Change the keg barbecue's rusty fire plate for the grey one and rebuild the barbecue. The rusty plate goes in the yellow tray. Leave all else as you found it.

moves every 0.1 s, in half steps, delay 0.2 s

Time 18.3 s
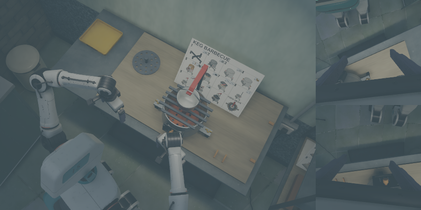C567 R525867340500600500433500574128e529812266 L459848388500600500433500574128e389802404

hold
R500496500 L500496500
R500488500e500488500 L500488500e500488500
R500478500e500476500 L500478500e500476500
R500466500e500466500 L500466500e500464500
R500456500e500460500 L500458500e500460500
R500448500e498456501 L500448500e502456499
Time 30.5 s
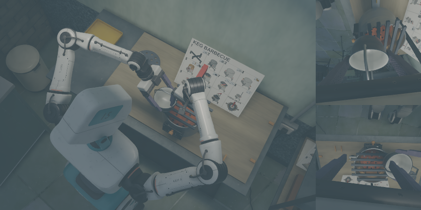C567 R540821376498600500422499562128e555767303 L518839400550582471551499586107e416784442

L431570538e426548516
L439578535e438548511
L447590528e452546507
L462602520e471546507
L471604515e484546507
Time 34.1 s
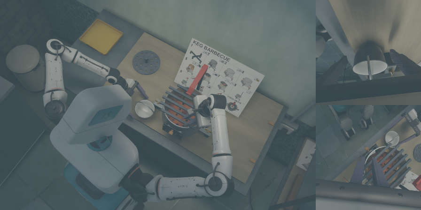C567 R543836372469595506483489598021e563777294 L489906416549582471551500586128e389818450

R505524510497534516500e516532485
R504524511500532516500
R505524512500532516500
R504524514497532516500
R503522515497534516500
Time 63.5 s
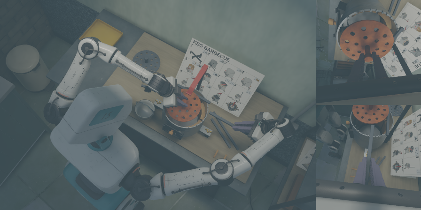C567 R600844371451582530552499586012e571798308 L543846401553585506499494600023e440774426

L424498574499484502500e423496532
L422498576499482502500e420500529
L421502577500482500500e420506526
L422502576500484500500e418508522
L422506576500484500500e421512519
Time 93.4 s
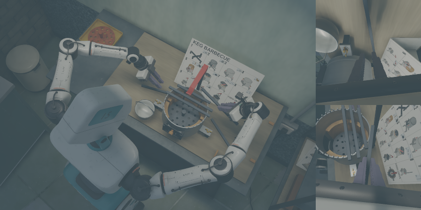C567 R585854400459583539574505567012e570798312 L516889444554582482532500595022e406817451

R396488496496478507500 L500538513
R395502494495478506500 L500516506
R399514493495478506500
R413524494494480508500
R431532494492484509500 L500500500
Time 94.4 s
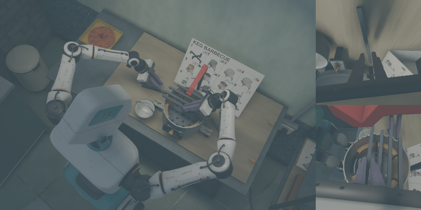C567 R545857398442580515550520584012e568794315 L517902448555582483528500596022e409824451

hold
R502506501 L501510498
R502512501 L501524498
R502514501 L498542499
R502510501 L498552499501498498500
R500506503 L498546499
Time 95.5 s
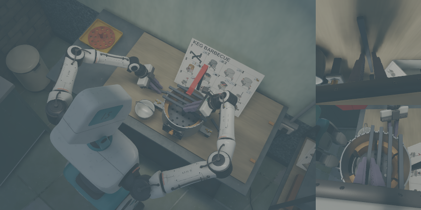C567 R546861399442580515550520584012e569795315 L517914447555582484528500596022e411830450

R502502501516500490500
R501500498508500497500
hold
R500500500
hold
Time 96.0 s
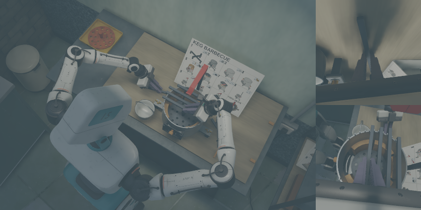C567 R545862398451582529551500586012e570794305 L517914447555582484528500596012e410830450

hold
R500500500501500498510
hold
hold
hold
hold
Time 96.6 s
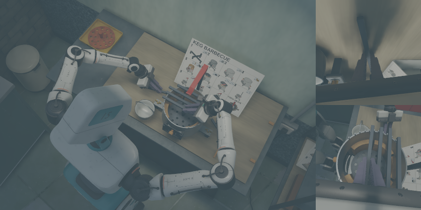C567 R545862398451582530551500586012e570795305 L517914447555582484528500596012e410830450

R504492495 L500490500
R512480492 L500474500
R526462485500502500500 L506446500
R539452478500504500500 L508422499e498458506
R565460474500512500500 L511406496e493450505
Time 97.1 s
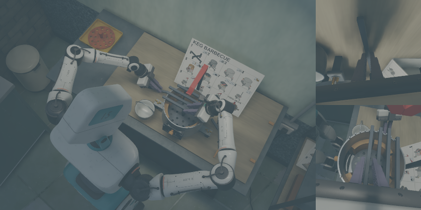C567 R547859397451582530551500586022e570794304 L517911447555582484528500596012e410829450

R584478469500520500500 L514400496e497450503
R594500470499526502500 L518396494501498498500
R594520473499528502500 L518396494
R589542476500526500500e504518477 L517396496
R583558479500524497500 L516398493
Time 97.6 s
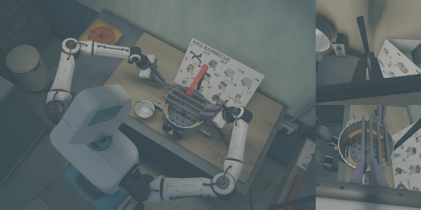C567 R568853390456582538565500576022e571794295 L520885446555582485527499596012e409817451

R571570484500522497500 L520400483498502499500e514452493
R561580487500520500500 L522404468497504500500
R553588490500516500500 L524420444496510502500
R545594494500514500500 L525440424493514502500
R539596497501514498500 L527458410490516502500
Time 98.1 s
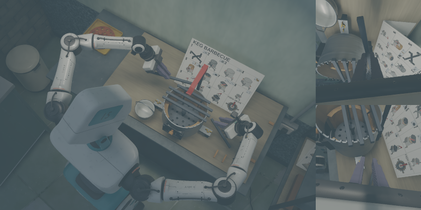C567 R588871386464582546579500561022e572801292 L525858441554582483529501596012e413804450

R537594497500514497500 L526470401490516502500e543482487
R535584496498512499500 L526484399492516503500
R531574498500510500500 L526494399493514502500
R523554498501508498500 L527504397493512502500
R514532499e501512508 L526510399493512502500
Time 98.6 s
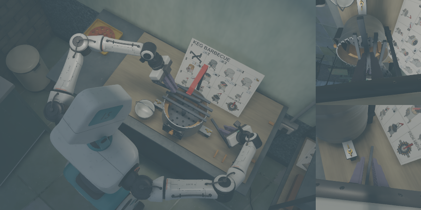C567 R598896385470582549586501552022e574813296 L533850415548582470543508590012e424799446

R506512500e500502506 L521520413490510502500
R500504500e502500501 L517526433489508504500
Re498500499 L510528464489504504500
L503522487492502503500
L498512499495500503500
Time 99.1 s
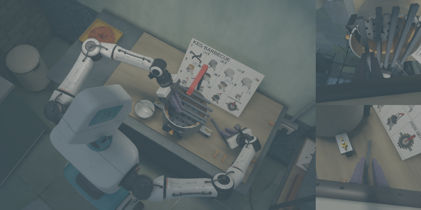C567 R601902384472582550587500549022e574817298 L539855392542581459550517585012e438802442

hold
L500498500
hold
R500502500 L499500502
R500512500 L499506502498502499500
R500524500 L497512503
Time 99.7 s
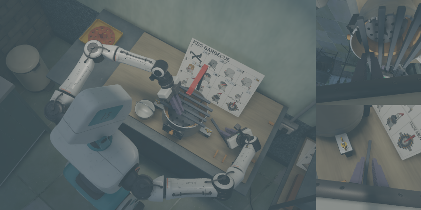C567 R601902384472582550587500549022e574817298 L539858392541580456550521584012e439805441

R500540500 L500514503
R498552499499502502500 L500510503e500498500
R498546499 L502506504
R498532499500500500478 L503504505501500498500
R500516500 L502506504510502495500
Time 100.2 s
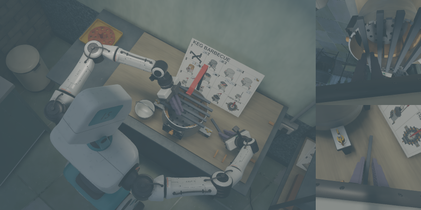C567 R600912384471582550587501549022e574822301 L539860393541580455551521584012e439806442

L500504503516502490500
R500500500 L500500503520500486500
L500502503523500485500
L500502500516500490500
L498502499507502495500
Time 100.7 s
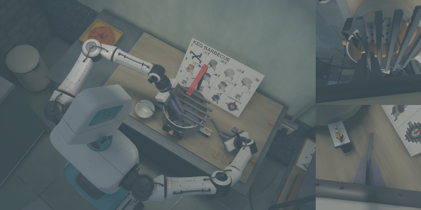C567 R600915384472582550587500549012e574825302 L539862393546581464552509585012e438803442

hold
hold
L500504500502500501510
hold
hold
hold
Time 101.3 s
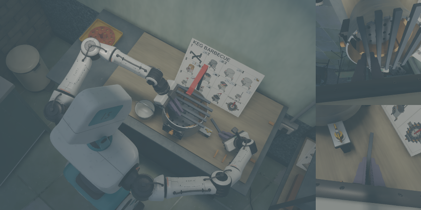C567 R600915384472582550587500549012e574825302 L539862393549582470552500585012e437800442

R500498500 L498498499
R500488500 L492488503
R500470500 L484476510
R499440502 L468462520
R499416502500498500500 L451454527500498500540e445478516
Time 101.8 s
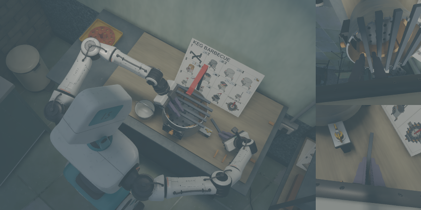C567 R600915384472582550587500549012e574824302 L539862393549582470552500585022e436800442

R496400502499494502500e500446487 L428472536500496500540e421482522
R496392502499494502500e499446492 L408498543500496500540e401498526
R495390503500494503500e497450492 L400518546500494500540e391514526
R495390503500494503500 L401532545499494502540e395524518
R495390503499492502500 L407546542499494502540e399530511
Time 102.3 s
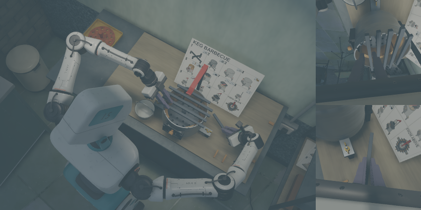C567 R600892385470582548586501551012e574812297 L523854401550582472550499587033e418796447

R489392504499492502500 L412558538499496502540e404538505
R473396504499490502500 L418568535499496502534e409542499
R455406501497486503500 L422572533500496503500e417540492
R429426500496482505500 L430572530502496501500e427536487
R408446500498480506500 L440566525500496500500e435530484
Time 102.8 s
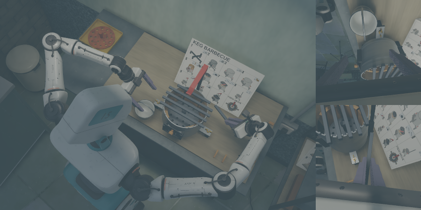C567 R597862385466582545582503557012e572800297 L498867412552581474545500589128e391805449

R395464500498478506500 L456548518e454522487
R391478499495478506500 L472528511
R389492498495478506500 L488514505
R388502499498478506500
R388510499498478506500e499492502
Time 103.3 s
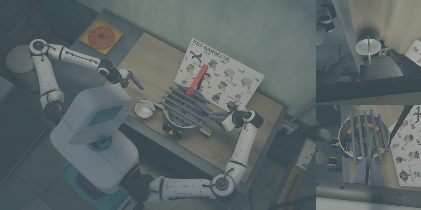C567 R572849385455583535570508571012e570793294 L484882418553581475543500590128e375813446

R392516500496480507500e498490512
R403524499494482508500
R422530499492486506500
R455530501492492506500
R484526500492496506500
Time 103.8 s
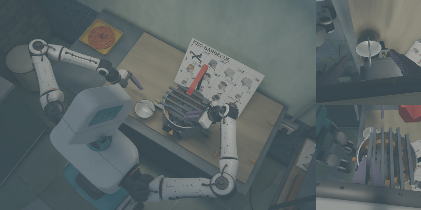C567 R543853384446582521554514583012e569791296 L483882418552582475543500590128e375812445

R498514499
R500504500499500502500
hold
hold
R500508500502500501500 L504508498
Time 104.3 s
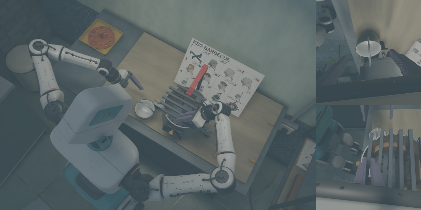C567 R537858384442580515550521584012e570792300 L483882418552582475543500590128e375812445

R499514502 L511520493500498500500
R499514502 L522536490
R500512503 L530548486
R502508504 L536558483502498501500
R505506504 L537562481
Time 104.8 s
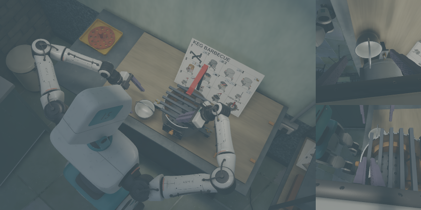C567 R537860384442580515550521584012e570794300 L486886417553582476542500591128e379813447

R505506504507500495500 L538560483
R502508504516500490500 L534554484
R502502504522502487500 L523538488
R502504501523502485500e498496456 L514524493500500500460
R500504500516500490500 L507512498500498500460
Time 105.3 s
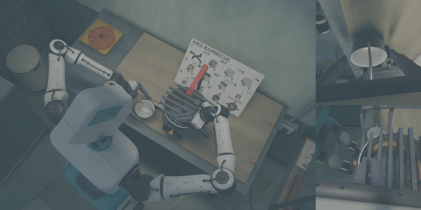C567 R537862385444581519551515585012e571794298 L496902412552582477541500591128e394820451

R501504498508500497500 L503504500500500500460
R500504497 L502500501500500500460
R501504498500500500500 L500500500500500500490
L500500500500500500490
L500500500500500500490
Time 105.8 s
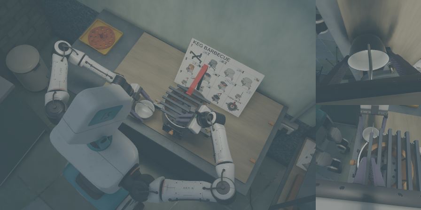C567 R537862385450582530552500586012e570794291 L498906411552582477541500591109e397822451

hold
hold
hold
hold
R500504497500500500510
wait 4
R500502500
R503496500 L500494500
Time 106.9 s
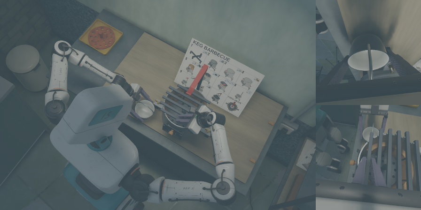C567 R537863385450582530552500586022e570794291 L498906411552582477541500591109e397822451

R508486497 L500482500
R520470488 L502460501
R534454482 L502436501e492464501
R555456479500500500540 L502416501
R578474477498500499540 L502402501500500500500
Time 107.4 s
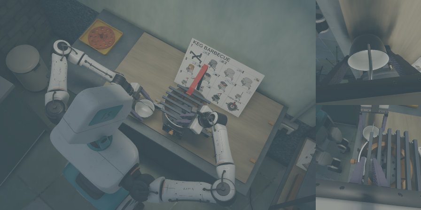C567 R539860384450582530551500586022e570794289 L498902411552582477541500591109e396820451

R593490477498500499540 L500398503
R600494478500500500540 L502396501
R602498479500500500540 L503396503500498500500e491456492
R602502479500500500540e504504527 L503396503e491454492
R602504482498500499536 L502396501e492458491
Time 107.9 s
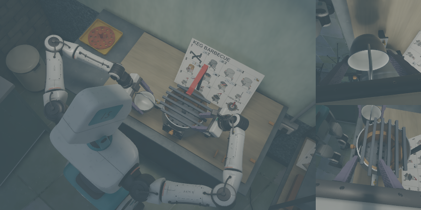C567 R560853378450582530552500586072e571796286 L498876412552582477541500591109e392809450

R602504482 L500394503e492462491
R596506482 L502400504e497466492
R590506484 L503410503e499466492
R573504488 L502430501
R548504493 L502454501
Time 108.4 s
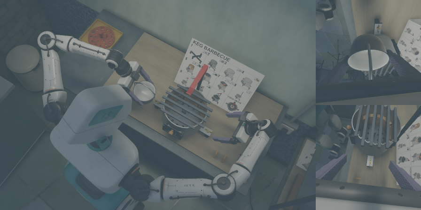C567 R588853373450581530552501586128e572798296 L498849412552583477540500592109e391798447

R524502497 L500474500
hold
hold
hold
hold
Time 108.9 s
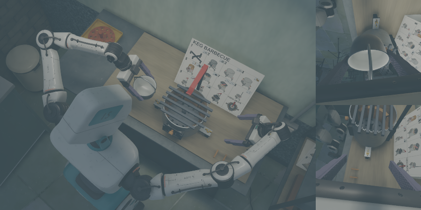C567 R599854371450582530552500586128e572801307 L498838412552583477540500592109e391794446

L500498500
L500500500
hold
hold
hold
L512496495
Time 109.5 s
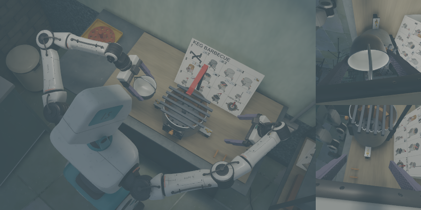C567 R599854371451582530552500586128e572801307 L498838412552582477540500592109e391794446

L526496488
L549494476
L571492466
L586490458501500498500e591468488
L593490453e596468480
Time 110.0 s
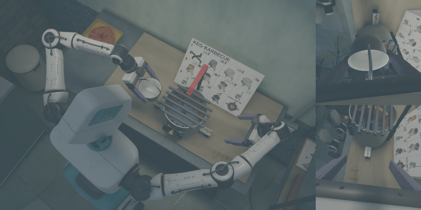C567 R599854371451582530552500586128e572801307 L504838410552583477540500592109e398792447

R500500500 L596490453e600474472
L596490453e599482466
L589488457501498498500e591486464
L579490462e578490464
L557492473
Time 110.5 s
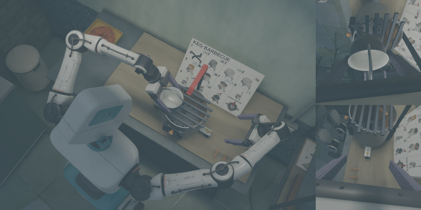C567 R599854371451582530552500586128e572801307 L531836396551583478540500592109e425785441

L534494484
L515494495
hold
hold
hold
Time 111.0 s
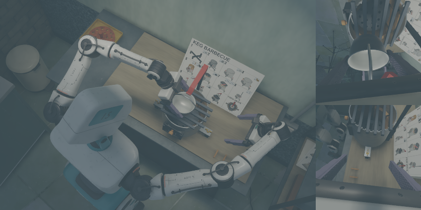C567 R599854371451582530552500586128e572801307 L543835391552583478540499592109e438784435

hold
L507498511
L513498524
L521498537
L525500542
L518510528
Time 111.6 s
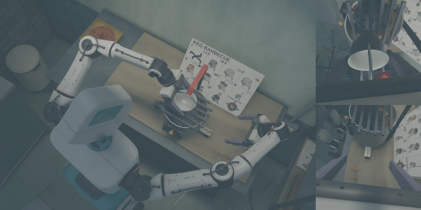C567 R599854371451582530552500586128e572801307 L545835395552583478540499592109e439785435

L508522512e503510503
L502522504e500504503
L499516502e500504503
Le499502502
hold
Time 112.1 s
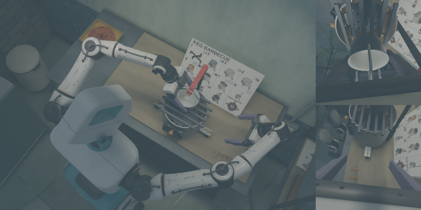C567 R599854371451582530552500586128e572801307 L548839400552583478540499592109e441789436

hold
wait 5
L498500499500502500519
hold
L500498500500500500500
hold
